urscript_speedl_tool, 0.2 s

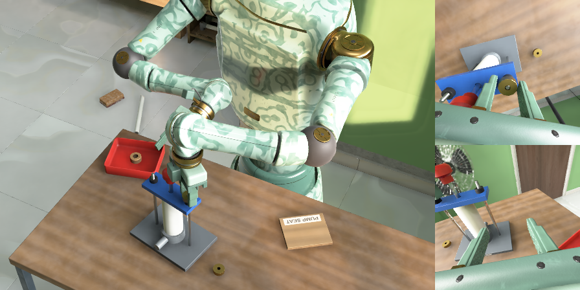R -114 1236 1226, -59 31 -75, -79 0 62, 64. L -58 1186 1030, -1 100 -1, 43 0 -90, 35. Base. Camera 1394, 1 70 71, 100 -1 0

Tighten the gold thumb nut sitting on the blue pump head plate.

speedl(in_tool([0.000, 0.000, 0.000, 0.00, 0.00, 0.00]), a=5) # right
rq_move(107) # right
speedl(in_tool([-0.003, 0.000, -0.004, -0.02, 0.01, -1.31]), a=5) # left
rq_move(175) # left
set_base([0.000, 0.000, 0.00])
